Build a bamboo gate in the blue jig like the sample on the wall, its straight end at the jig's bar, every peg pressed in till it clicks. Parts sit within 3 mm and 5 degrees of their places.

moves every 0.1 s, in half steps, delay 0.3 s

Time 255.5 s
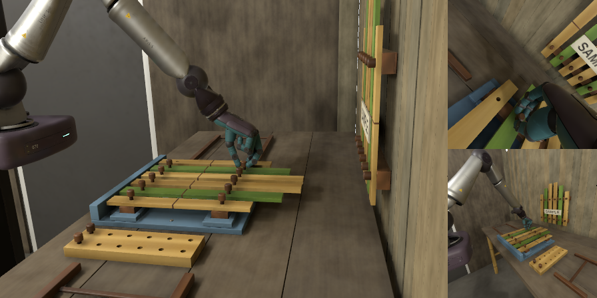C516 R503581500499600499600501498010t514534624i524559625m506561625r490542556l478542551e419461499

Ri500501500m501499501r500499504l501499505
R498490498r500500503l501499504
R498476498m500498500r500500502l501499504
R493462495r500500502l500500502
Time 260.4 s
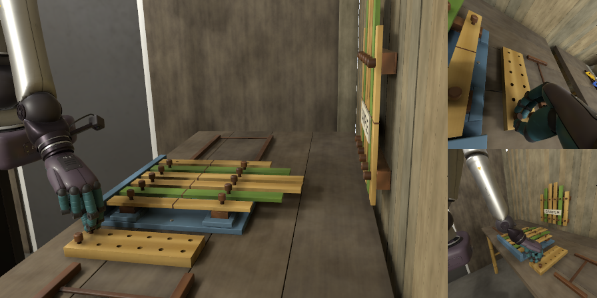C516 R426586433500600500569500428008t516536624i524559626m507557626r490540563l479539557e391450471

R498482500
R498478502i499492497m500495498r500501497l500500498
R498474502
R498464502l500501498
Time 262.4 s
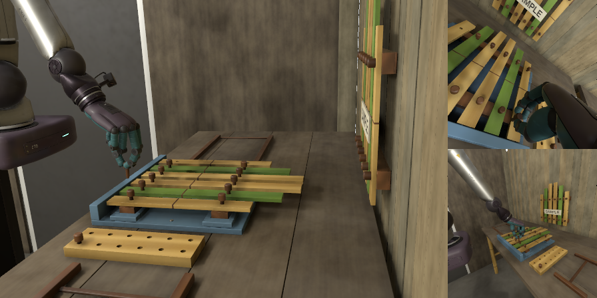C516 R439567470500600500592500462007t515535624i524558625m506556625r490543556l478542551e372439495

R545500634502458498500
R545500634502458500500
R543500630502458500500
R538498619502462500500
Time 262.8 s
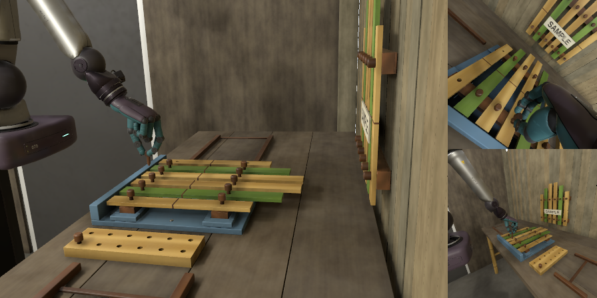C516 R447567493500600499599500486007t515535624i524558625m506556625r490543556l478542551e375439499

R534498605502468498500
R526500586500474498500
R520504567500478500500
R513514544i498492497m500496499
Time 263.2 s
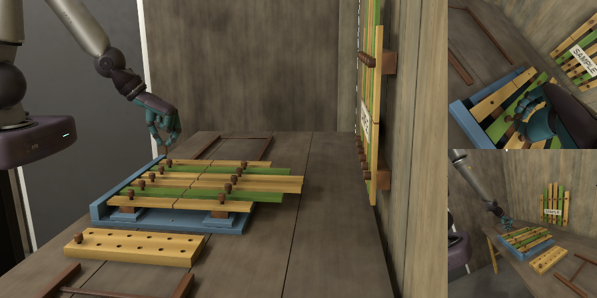C516 R454567514500600500600500509007t515535624i524558625m506556625r490543556l478542551e381440503

R507524525502492500500
R503524512
R500518504
R498510500
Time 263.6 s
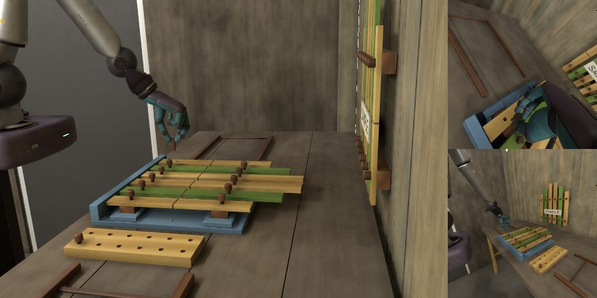C516 R458568525499600499598501521007t515535624i524558625m506556625r490543556l478542551e386442505

hold
hold
hold
hold
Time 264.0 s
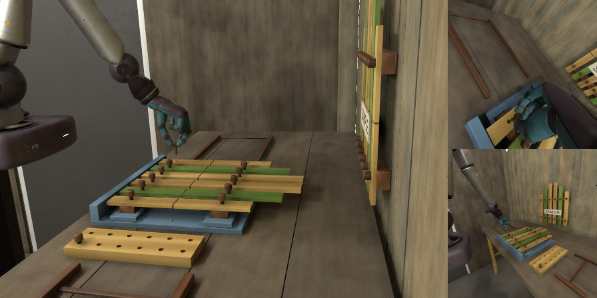C516 R458572526500600500598500522007t515535624i524558625m506556625r490543556l478542551e390443506

hold
hold
R498498498
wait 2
R498508498
R496518498
R496524498
R496522498
R498520498500498498500
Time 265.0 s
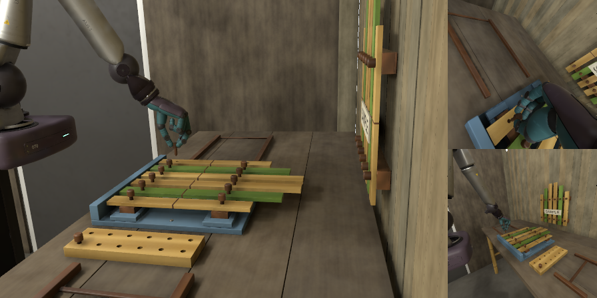C516 R458572526500600500598500522007t515535624i524558625m506556625r490543556l478542551e391443505

R498518498
R496520498
R496522500
R496522500
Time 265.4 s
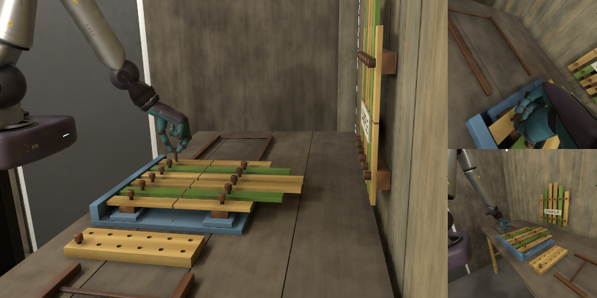C516 R458576526500600500598500522007t515535624i524558625m506556625r490543556l478542551e395445506

R496520500
Ri499498499m500497498
Rt501502500i500499500m500498499r500501500
hold
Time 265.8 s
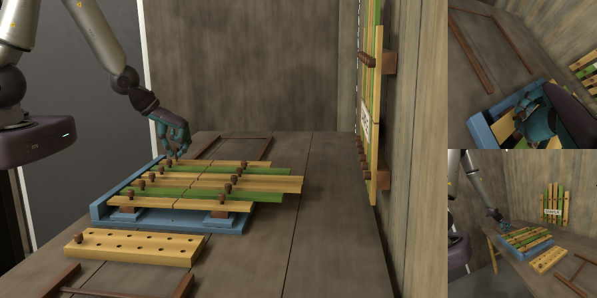C516 R458579526500600500597500523000t515540622i523555624m506554625r490543556l478542551e398447506

Rm500499500
Rt500504499
Ri499497499m500498499
R498494498
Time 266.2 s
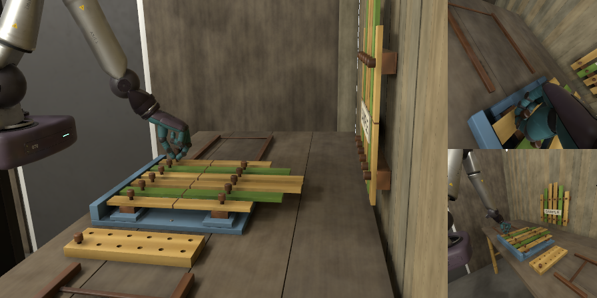C516 R458581526500600500597500523000t515540623i523555624m506553624r490543556l478542551e400448506

R498486498
R500478500
R500476500
R500478500
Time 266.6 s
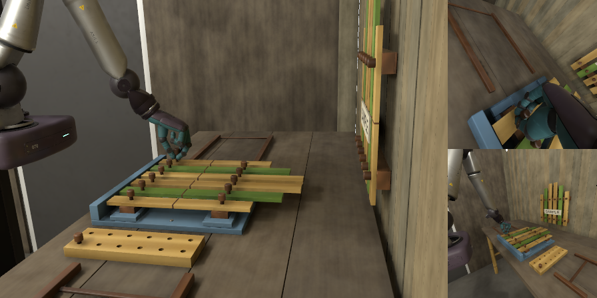C516 R458581526500600500597500523000t515540623i523555624m506554624r490543556l478542551e400448506

R500484500
R498490498t500504499
hold
hold
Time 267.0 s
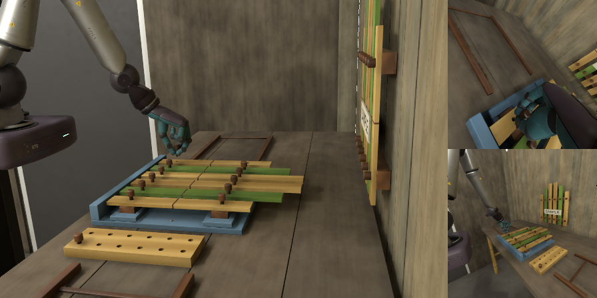C516 R458578526500600500597499523000t515540623i523555624m506553624r490543556l478542551e396446506

hold
R498500500
R496504500498500498500
R496508500499500494500
R494510499499500492500
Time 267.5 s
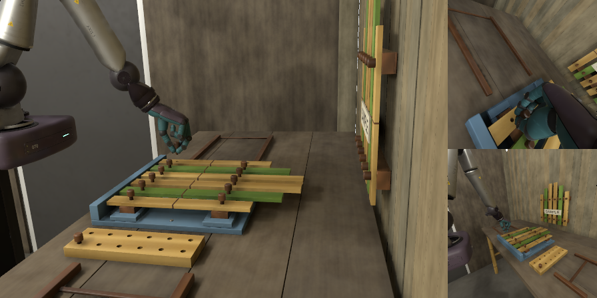C516 R459576526500600500597500523000t515540623i523555624m506553624r490543556l478542551e395445505

R494510499499500490500
R494510499499500490500
R494512499
R496514498
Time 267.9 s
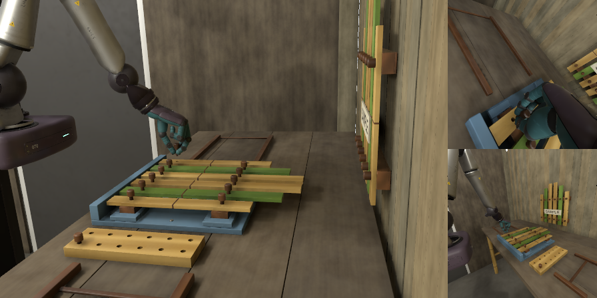C516 R458577526503600500597497522000t515540623i523555624m506553624r490543556l478542551e396446507

R496514498
R498514498
hold
R498504500
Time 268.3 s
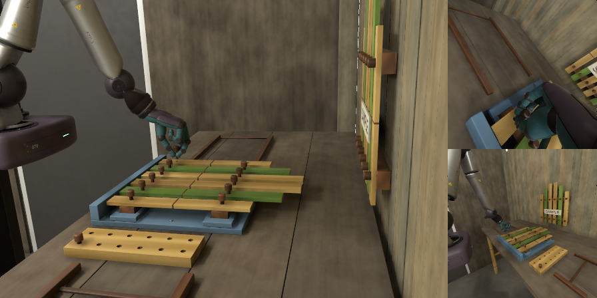C516 R458579526507600499597493522000t515540623i523555624m506553624r490543556l478542551e399447508

hold
Rt500505498m500499500
hold
hold
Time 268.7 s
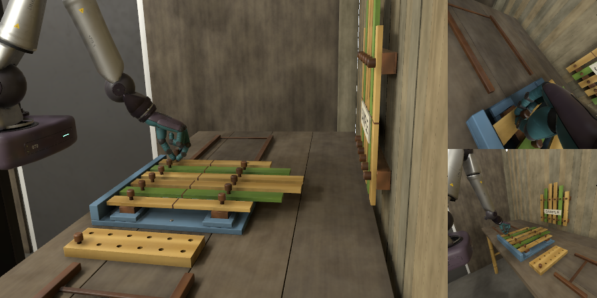C516 R458581526507600499597493523000t515540623i523555624m506553624r490543556l478542551e401448508

Rt500502500i500498500
Rt500499500i500499500m500500499
Rt500497500i500502500m500502500
Rt500496500i500505500m500504500
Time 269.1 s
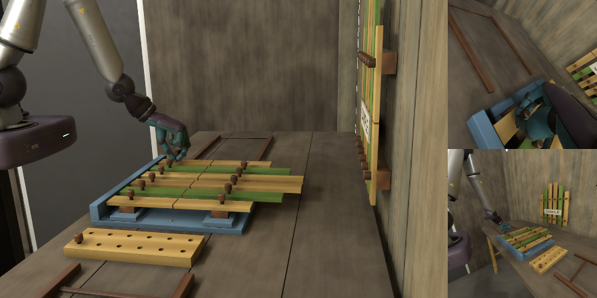C516 R458582526507600499597493522000t515541623i523555624m506554625r490543556l478542551e401448508

Rt500491500i500510500m500511500r500499502l500499501
Rt500491501m500510500r500496504l501497503
Rr500499505l500499504
Rt500496501i500502501r500499503l501499503
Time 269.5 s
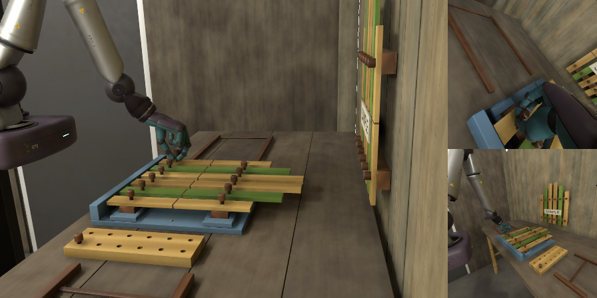C516 R458582526507600499597493523003t515538623i523557625m506556625r490543556l478542551e401448508

R498492498r500501505l500501504
R498484498l501499504
R498470498l501499504
R496460500r500500502
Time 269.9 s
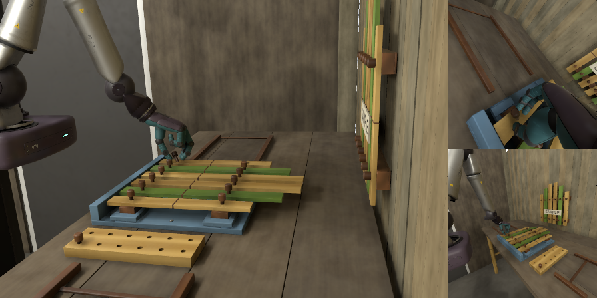C516 R458582526507600499597493523021t515529624i524565625m506566625r490541560l478540555e401448508

R496456500l500500501
R496462500r500499501
R498472498r500499501
R498484498
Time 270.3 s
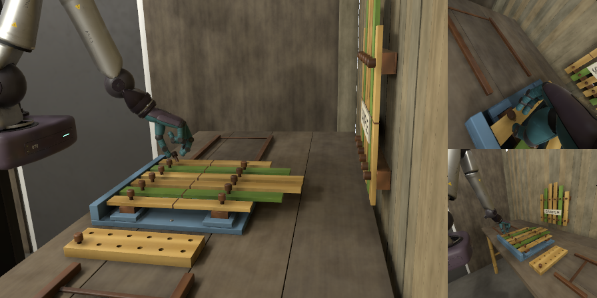C516 R458578526507600499597493522022t515528624i524566626m506566625r490541564l479539559e397446508

hold
hold
hold
R498498502496500498500
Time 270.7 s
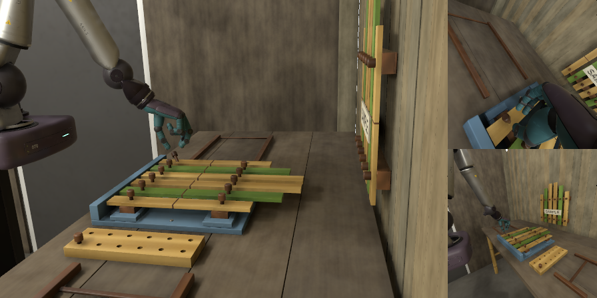C516 R458573526507600499597493522022t515528624i524566626m506566625r490540566l479539559e391444507

R495500505490498497500
R493500509480494496500
R490502513475492493500
R490502519467490490500
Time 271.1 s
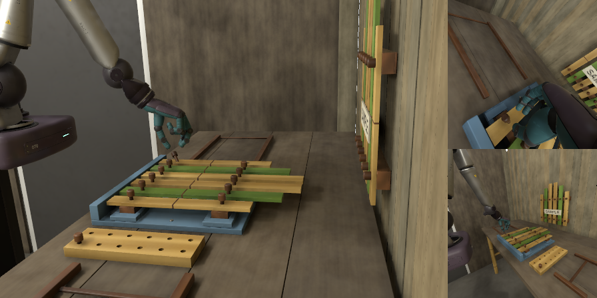C516 R458572526508600498597493523022t515528624i524566626m506566625r490540566l479539559e391443507

R488502521461490489500
R487502523457488487500
R485502522455488485500
R485502522456488483500e462528602
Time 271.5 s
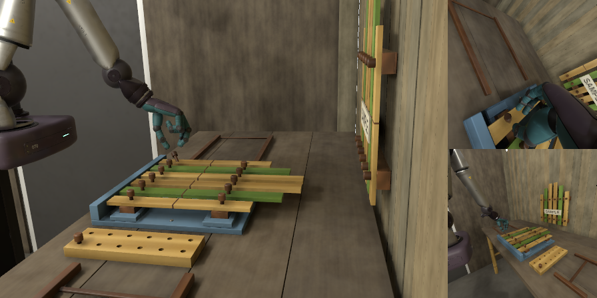C516 R457573528512598484596493528022t515528624i524566626m506566625r490540566l479539559e389444518

R485504522456488483500e463532596
R486504518460488483500e466534587
R488504517463488486500
R490504513471492487500
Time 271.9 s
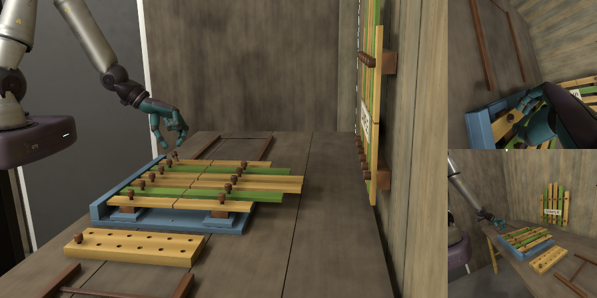C516 R455573531522589461593493536022t515528624i524566626m506566625r490540566l479539559e383447536

R493506511479494490500
R496512504487496494500
R498518498
R503522492
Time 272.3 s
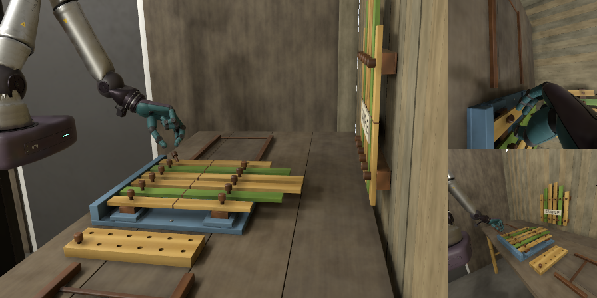C516 R454573533531579447590494543022t515528624i524566626m506566625r490540566l479539559e377452549

R505520489
R506518487
R506516487
R506514487
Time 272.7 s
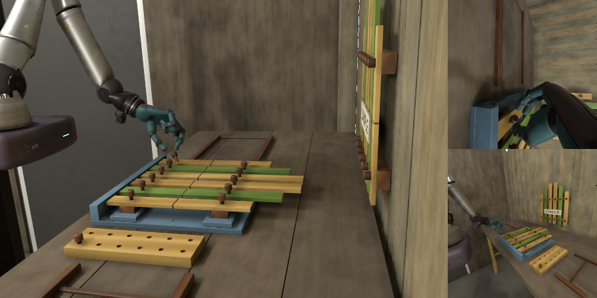C516 R454576533534574442589494545022t515528624i524566626m506566625r490540566l479539559e378456554

R505512489
hold
R501502494
hold
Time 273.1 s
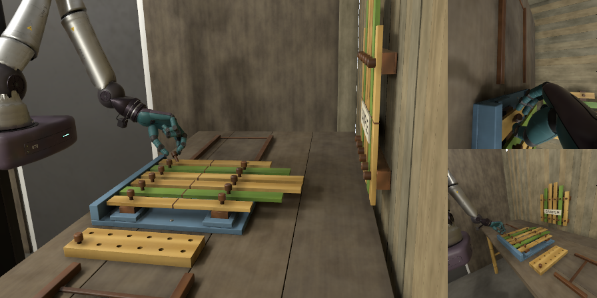C516 R455579531534575443589494545022t515528624i524566626m506566625r490540566l479539559e382458555

hold
hold
R498500500t500504501i500494500m500496501
hold
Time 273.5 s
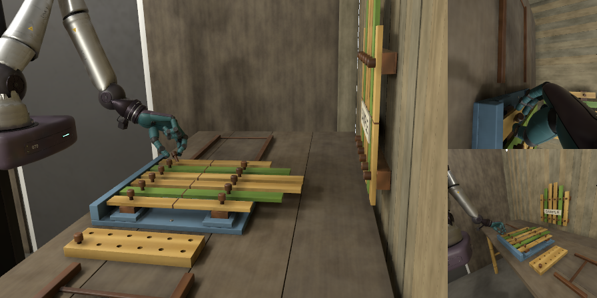C516 R456580531534575443589494545022t515528624i524566626m506566625r490540566l479539559e383459556

Rt500505500i500494500m500496500
Rt500507500i500494500m500494500
Rt500507500i500494500m500494500
Rt500504500i500493500
Rt501505498i500497499m500498498
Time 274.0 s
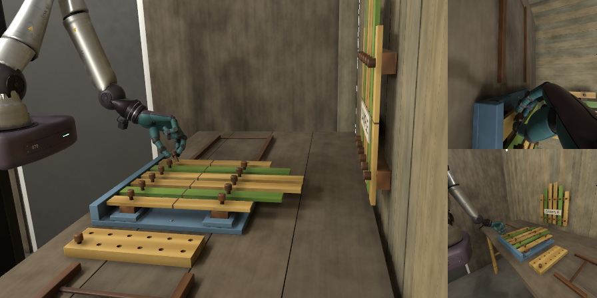C516 R456580531534575443589494545015t515531625i524561626m506563626r490540566l479539559e383459556

Rt501510496i499496498m500496497r500500498l500500499
Rt502515494i498496497m500494496r500500497l501500497
Rt501513496
Rt501511497r500500497l501501497
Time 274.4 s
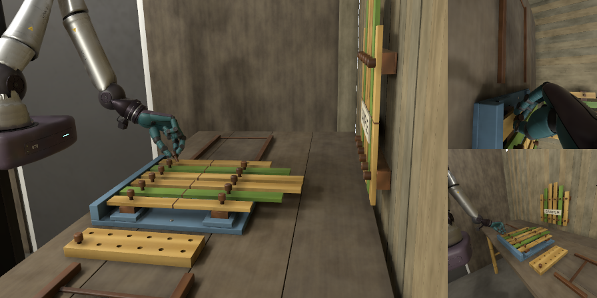C516 R456580531534575443589494545009t515534626i524556627m506559627r490540566l479539559e383459556

R498496502i499494498r500500497l501501497
R496492504
R493488507m500494498r500500497l500500498
R493486507
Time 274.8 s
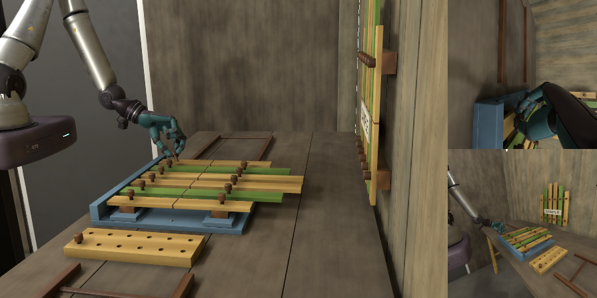C516 R456580531534575443589494545007t515536624i524556625m506560625r490540563l479539556e383459556

R491484509t500511496r500501497l500500498
R491482509
R493484505504502502500
R498488500509502505500m500493497r499501498l500501499
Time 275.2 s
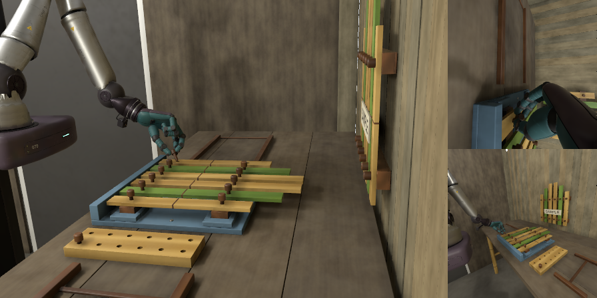C516 R455579532534575443589494545007t516536625i524556625m506560625r490540559l479540554e381458555

R503490494515504508500
R505490489519506510500
R508492487525508513500
R508490483530510516500r500502499l500501499
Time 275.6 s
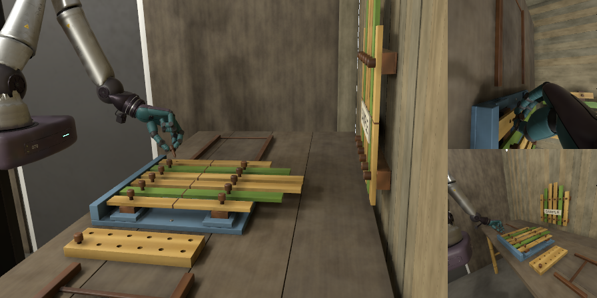C516 R454576533532576444590494544007t515536624i524556625m506560626r490541557l479540552e379455553

R510488481536512518500
R510488479538514519500t500512496
R510488479538514519500
R510488479538514517500
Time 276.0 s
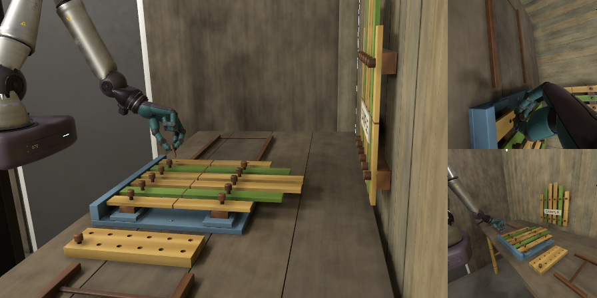C516 R455575532526584452591495541007t515536624i524556625m506560625r490542556l478541551e381451544

R509488479538512517500
R509488479539512515500
R506490481535512512500
R506490483529510509500
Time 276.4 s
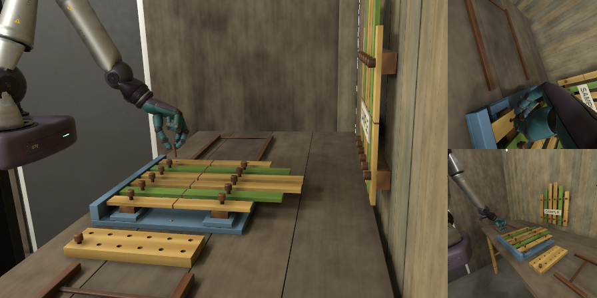C516 R457574529512595472595497531007t515536624i524556625m506560625r490543555l478542550e386446529

R506492487523508507500
R503494490517506506500
R503494492512504503500
hold
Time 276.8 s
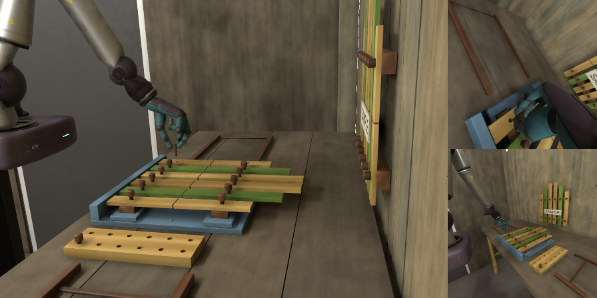C516 R458573527503600491597499525007t515536624i524556625m506560625r490543555l478542550e390444512

R498498496504502500500
hold
hold
hold
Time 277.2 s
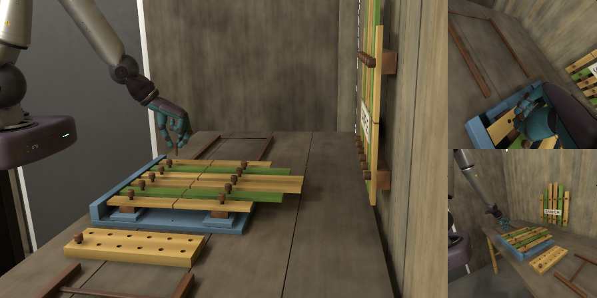C516 R458572526500600499598500522007t515536624i524556625m506560625r490543555l478542550e391444505

R498498500
hold
R498504500
R498512500
R496520502
R496522500
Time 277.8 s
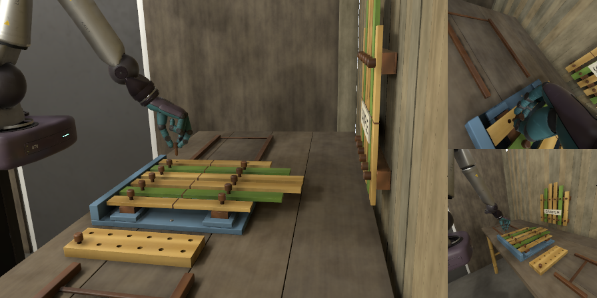C516 R458572526500600500598500521007t515536624i524556625m506560625r490543555l478542550e391444504

R498520500
R498518498m499492496
R498518500
R498518500
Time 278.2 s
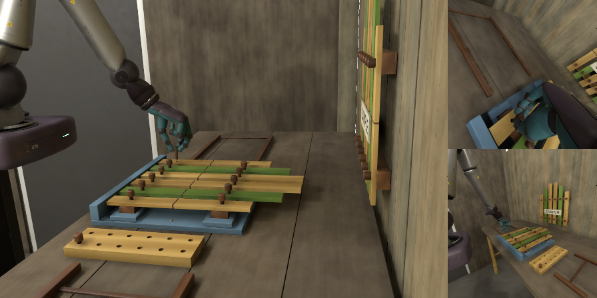C516 R458575526500600500598500521007t515536624i524556625m506560625r490543555l478542550e394445504

R498518500
R498516498
R496514498
R496510498
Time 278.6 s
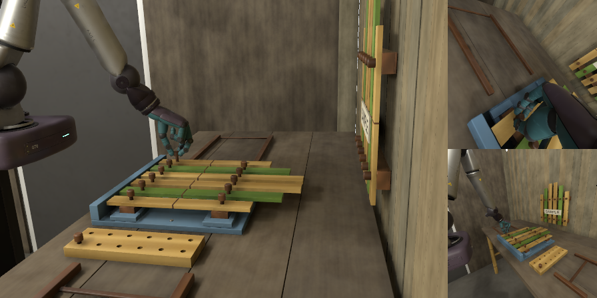C516 R458579527500600500598500521006t515536624i524556625m506559625r490543555l478542550e398447504

hold
hold
Rt499509497i499496498m500495498
Rt500503499i500499499m500498499
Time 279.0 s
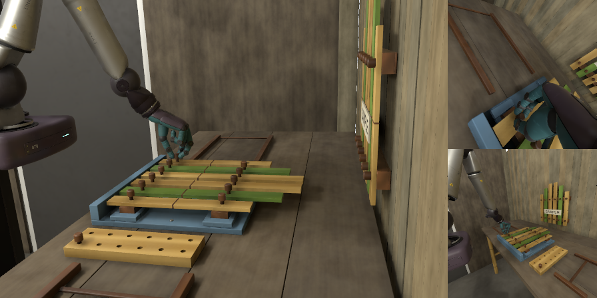C516 R458580527500600500598500521006t515536624i524556625m506559625r490543555l478542550e400448504

Rt500499500i500501500m500501500
Rt500497500i500504500m500503500
Rt500495500i500505500m500505500
Rt500493500i500510500m500508500r500498504l500498504
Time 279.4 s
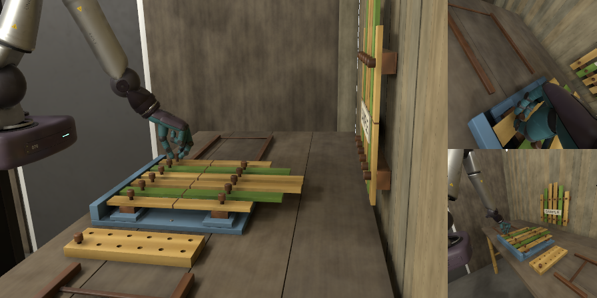C516 R458580526500600500598500521007t515535624i524556625m505559624r490543555l478542550e400448504

Rl500499503
Rt500497500i500505500m501501500r500498507l501498506
R498496498l501499502
R498482498r500500502l501498503
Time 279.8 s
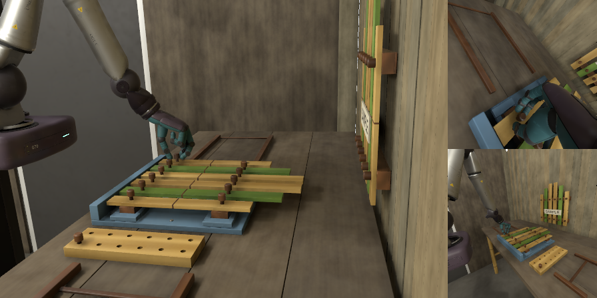C516 R458581526500600500598500521020t515529624i524563625m506566625r490542557l478541552e400448504

R498468496r500500502l501499503
R493454487500502500500r500500502
R487450472500508500500
R482462450500514500500r500500502
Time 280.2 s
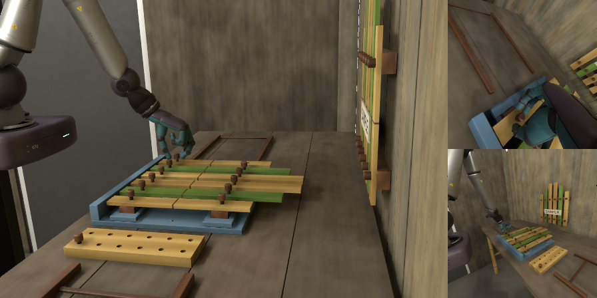C516 R458580526500600500598500521023t515528624i524566625m506566625r490541562l479539556e400448504

R474478429500520500500m500500501l500501501
R467490406500528500500r500499501
R461496387500534500500
R457498372500538500500
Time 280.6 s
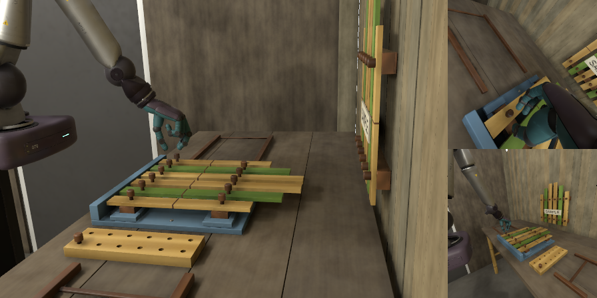C516 R456573521500600500599500516023t515528624i524566625m506566625r490541565l479538559e391443503

R453500366500540500500
R451500363500542500500
R451500363500542500500
R452500361500542500500
